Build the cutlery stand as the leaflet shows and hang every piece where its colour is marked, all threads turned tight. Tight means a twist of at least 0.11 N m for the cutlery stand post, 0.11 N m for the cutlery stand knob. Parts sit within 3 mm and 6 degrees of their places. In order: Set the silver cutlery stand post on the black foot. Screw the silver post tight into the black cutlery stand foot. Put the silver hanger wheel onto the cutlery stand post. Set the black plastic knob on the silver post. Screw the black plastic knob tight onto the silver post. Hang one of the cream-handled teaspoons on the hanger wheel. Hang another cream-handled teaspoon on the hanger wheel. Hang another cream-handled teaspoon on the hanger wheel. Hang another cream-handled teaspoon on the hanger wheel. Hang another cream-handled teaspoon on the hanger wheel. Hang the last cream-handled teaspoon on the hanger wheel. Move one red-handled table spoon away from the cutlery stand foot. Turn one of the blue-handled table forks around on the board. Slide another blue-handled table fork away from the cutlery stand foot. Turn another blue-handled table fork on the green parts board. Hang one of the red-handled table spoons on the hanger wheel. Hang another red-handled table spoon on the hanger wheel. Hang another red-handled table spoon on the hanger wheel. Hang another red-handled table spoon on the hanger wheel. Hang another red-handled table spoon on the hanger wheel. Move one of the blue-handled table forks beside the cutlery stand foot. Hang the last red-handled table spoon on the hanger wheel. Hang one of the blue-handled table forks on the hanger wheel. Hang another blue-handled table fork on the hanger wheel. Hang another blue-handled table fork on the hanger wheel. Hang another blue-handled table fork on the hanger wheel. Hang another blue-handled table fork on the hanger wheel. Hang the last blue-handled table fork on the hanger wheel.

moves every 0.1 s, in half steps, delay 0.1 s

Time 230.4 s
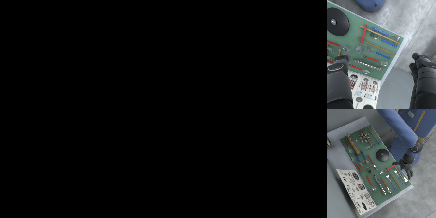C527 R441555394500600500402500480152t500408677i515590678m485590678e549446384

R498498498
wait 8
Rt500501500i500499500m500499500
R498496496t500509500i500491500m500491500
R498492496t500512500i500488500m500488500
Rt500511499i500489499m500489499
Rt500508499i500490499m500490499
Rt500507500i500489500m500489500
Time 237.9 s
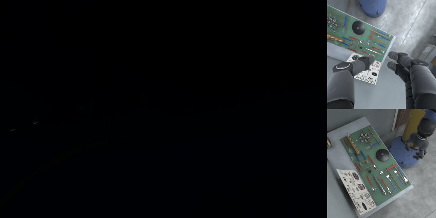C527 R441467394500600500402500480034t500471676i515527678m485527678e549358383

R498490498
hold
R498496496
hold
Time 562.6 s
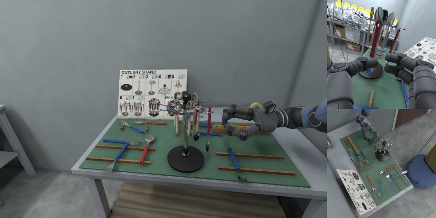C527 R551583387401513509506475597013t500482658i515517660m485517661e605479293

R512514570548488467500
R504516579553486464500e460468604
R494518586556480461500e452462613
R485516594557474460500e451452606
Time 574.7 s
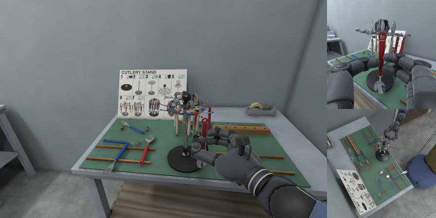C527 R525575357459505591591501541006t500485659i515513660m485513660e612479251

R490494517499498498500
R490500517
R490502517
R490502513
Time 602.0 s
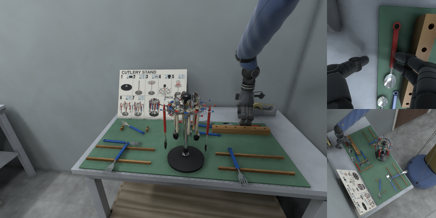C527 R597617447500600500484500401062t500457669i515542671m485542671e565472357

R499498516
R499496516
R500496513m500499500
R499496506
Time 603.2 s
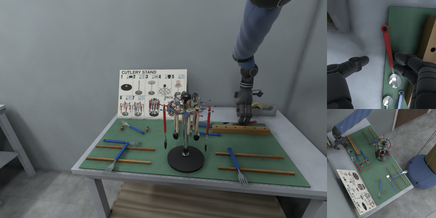C527 R598616453500600500484500401062t500457669i515542671m485541671e557476361

Rm500501500
Rm500501500
hold
Rt500500499i500498497m500499497
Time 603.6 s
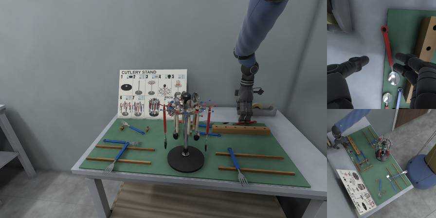C527 R598614452500600500484500401062t500457669i515542671m485541671e560473361

R499490488502492499500t500506493i500490489m500490489
R500486480500482500500t500512490i500488490m500488490
R506492471500470500500i500489493m500489493e513506490
R503506468500460500500i500491498m500491498e510514487
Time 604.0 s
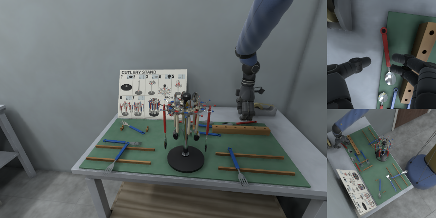C527 R598612450500600500493500400043t500466661i515532661m485531661e563470359

R504516472500468500500t500502498i500487499m500487499e499522496
R499522486500484500500t500503500i500489500m500489500e480532510
R498516494t500505500i500495500m500495500
Rt500512500i500497500m500497500
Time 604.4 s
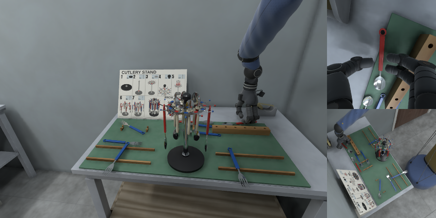C527 R600617446500600500512500401025t500471659i515519660m485519660e566471356

Rt500501499
Rt500499500i500499500m500499500
Rt500504500i500499500
Rt500506500
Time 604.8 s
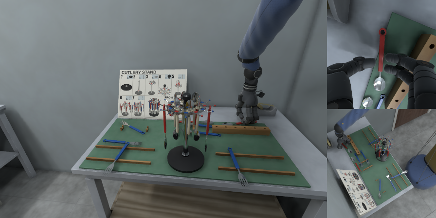C527 R600617446500600500512500401020t500475658i515517660m485517660e566471356

Rt500503500
Rt500501499i500498499m500498499
R498496497t500499500i500499500m500499500
Rt500502499i500499499
Rt500502501i500501501m500501501
hold
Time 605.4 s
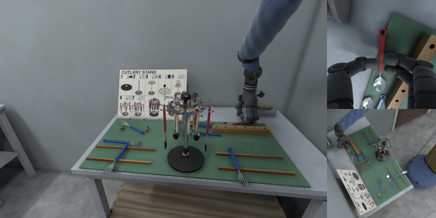C527 R600617446500600500512500401014t500480658i515516660m485516660e566472356

hold
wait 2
R498498497
R498502497
R498502497
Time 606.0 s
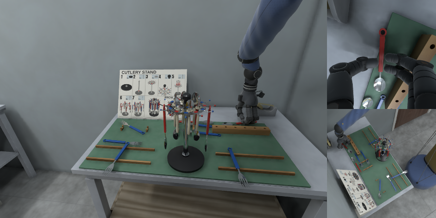C527 R600618446500600500512500401013t500482659i515517660m485517660e566472356

R498502497
R498504497500500500500
R498506497
R498506497
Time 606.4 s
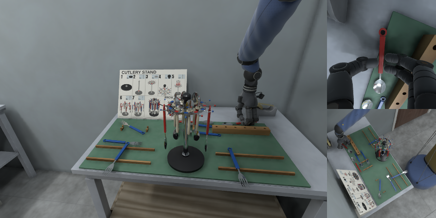C527 R600619446500600500512500401013t500482659i515517660m485517660e565474356

R498506494
R498506494
R498506497
R498494497
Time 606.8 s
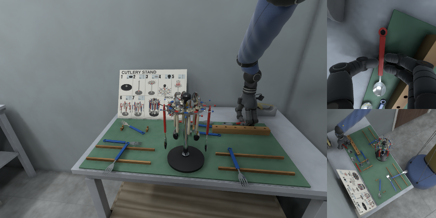C527 R600621446500600500512500401013t500482659i515517660m485517660e563476357

hold
hold
hold
hold
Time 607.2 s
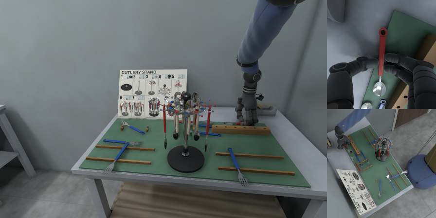C527 R600621446500600500512500401013t500482659i515517660m485518660e563476357

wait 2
R496494495
Rt500504500i500495500m500495500
Rt500505500
Rt500505500i500494500m500494500
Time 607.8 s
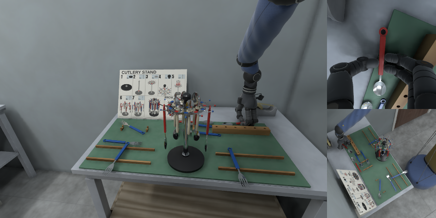C527 R600621446500600500512500401010t500483659i515515661m485516661e564475357

Rt500501499i500499499m500499499
R499496496t500502497i500497497m500498497
Rt500505496i500496497m500496497
R498496497
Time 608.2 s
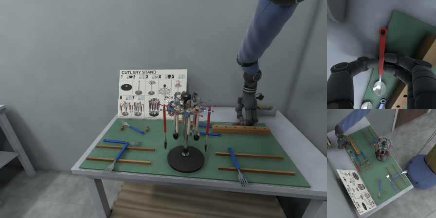C527 R600621446500600500512500401008t500484659i515514660m485514660e564475357

hold
Ri500496498m500496498
Rt500503499m500497499
hold
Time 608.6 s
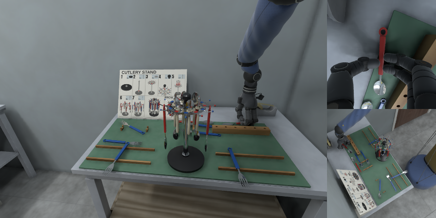C527 R600621446500600500512500401007t500485658i515514660m485514660e564475357

R496492495
R496486495
R498474497
R498460497t500505498m500497499
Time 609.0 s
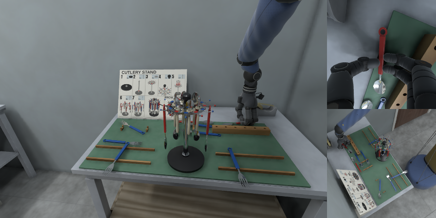C527 R600619446500600500512500401006t500484659i515513660m485513660e564474356

R496454495
R496456495t500506497i500496498m500496498
R498468497
R497480500
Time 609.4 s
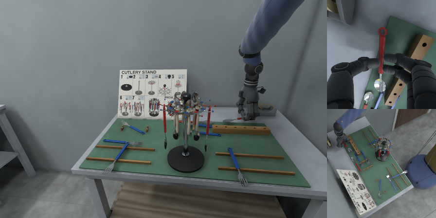C527 R600611446501600501512501401006t500485659i515513660m485513660e569467354

hold
hold
R496496495
hold
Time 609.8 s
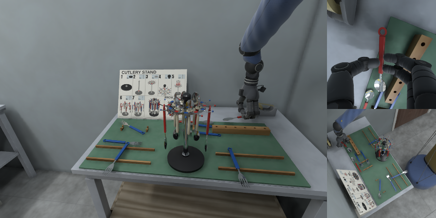C527 R600610446500600500512500401006t500485659i515513660m485513660e570466354

R498494494
R500492487504508502500
R502486476509518506500
R507482462516528511500e570486433
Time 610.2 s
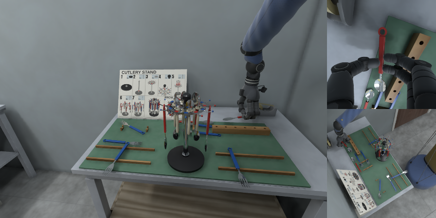C527 R600609445499600502508502400006t500485659i515513660m485513660e572465352

R508478454519536516500
R509474448520540517500
R508472447521544519500
R507472445521546522500
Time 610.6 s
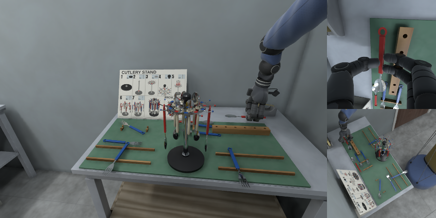C527 R601605436492598517480515403006t500485659i515513660m485513660e590460332

R509472441522548526500
R508470434523552531500
R508468427523556535500
R503466423522558543500
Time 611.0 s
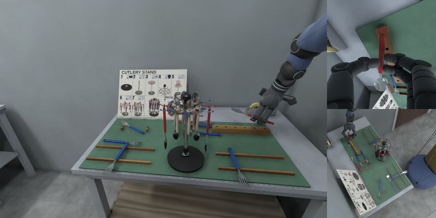C527 R603599424484592536443521421006t500485659i515513660m485513660e606461303

R501466417521560549500
R497468418520558550500
R493470416515556554500
R488470417513552558500
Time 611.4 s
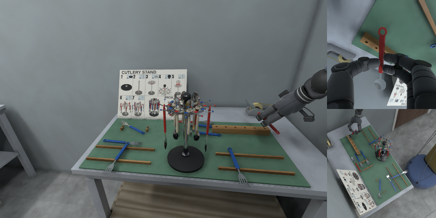C527 R603593407476578557410504456006t500485659i515513660m485513660e615460271

R485472416511550559500
R481472417511546562500
R474472417508544564500
R470474415504542566500
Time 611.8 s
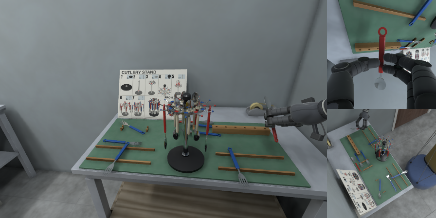C527 R599587390469562572407464490006t500485659i515513660m485513660e617455250

R465476419503540568500t500506495i500496499
R459478421502538570500
R453478423501534572500
R448480424498532574500
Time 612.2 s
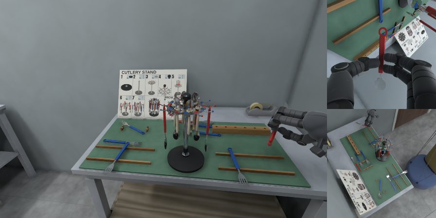C527 R591581373465545582437424515006t500485659i515513660m485513660e616450240

R444482427495528574500
R437482432495526574500
R432484436492524573500
R427488442490520574500
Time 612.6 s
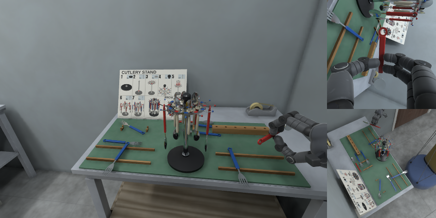C527 R579577359463530588489405528006t500485658i515513660m485513660e616450236

R421492444488518578500
R418494453487516577500e498544524
R411498461486514575500
R403500470482514580500
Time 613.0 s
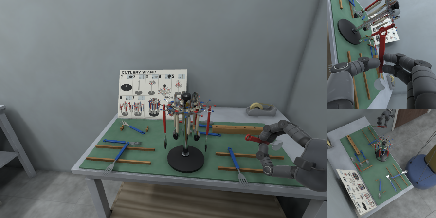C527 R564575349462518591543416535006t500485658i515513660m485513660e616455237

R402506475481512579500
R405510486479508575500
R408516496479508573500
R414516511479506565500
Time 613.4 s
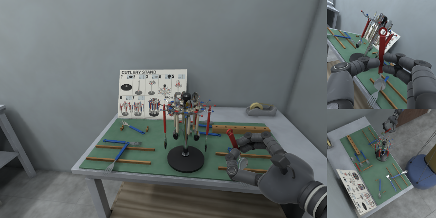C527 R543577345461510592583461540006t500485658i515513660m485513660e615466243

R422514523482504556500
R439506532489504538500e488546531
R458500534491502522500e491528529
R474494529
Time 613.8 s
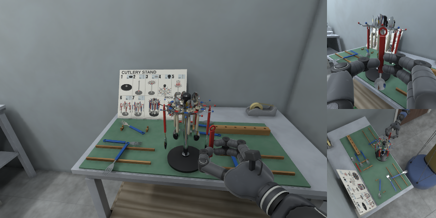C527 R529580350461506592592498539006t500485658i515513660m485513660e612479250

R485492521498500501500
hold
hold
hold
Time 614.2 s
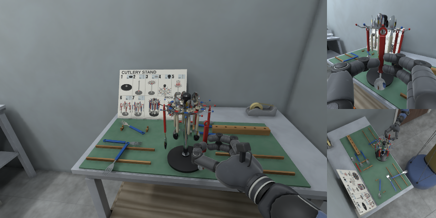C527 R526579354461507592592501539006t500485658i515513660m485513660e611481252

hold
hold
hold
R498498501
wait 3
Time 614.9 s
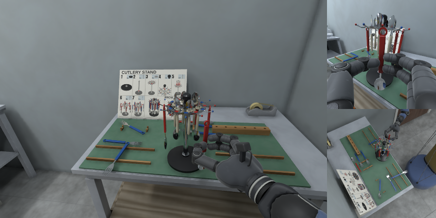C527 R526579355461507592592501539006t500485658i515513660m485513660e611481252

R495490504499494498500
R493482510496488498500
R491480514495486496500
R489484518495488496500
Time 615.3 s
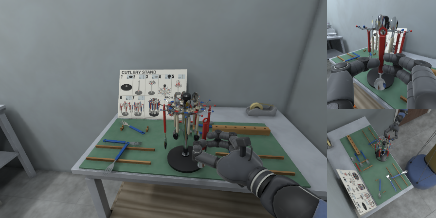C527 R525577356456509590590501544006t500485658i515513660m485513660e612477252

R491490519495492496500
R490494517
R489500516
R489502518
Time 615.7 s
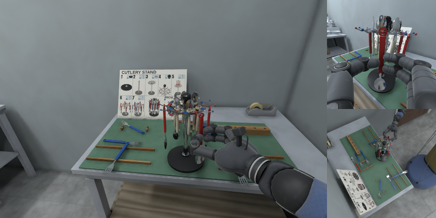C527 R524576360452512587588500548006t500485658i515513660m485513660e613474252

R492504516
R494504509
R495500504
hold
